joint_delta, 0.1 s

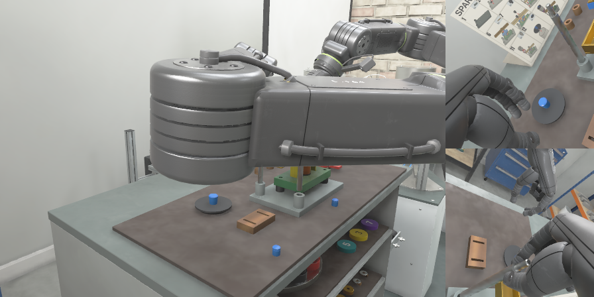R joints 107 41 -94 125 87 -53 29, 418 -7 217, 2 4 -100, 49 87 4, 1, tips 13 30 104, 13 50 105, 6 38 53, -9 36 47, -18 35 43. L joints 95 61 -90 126 69 -60 42, 481 151 175, 5 -3 -100, -87 49 -6, 24, tips 12 -21 105, 20 -58 105, 5 -57 105, -8 -34 55, -18 -33 50. Torso joints 717. Base. Camera 29 688 397, 64 -71 -29, -75 -67 0

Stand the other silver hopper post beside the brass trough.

R497502498501496502499499t501509497i501492497m500500500r500500500l500499500 L500500500500500500500499t500500500i500501500m500500500r500500500l500500500
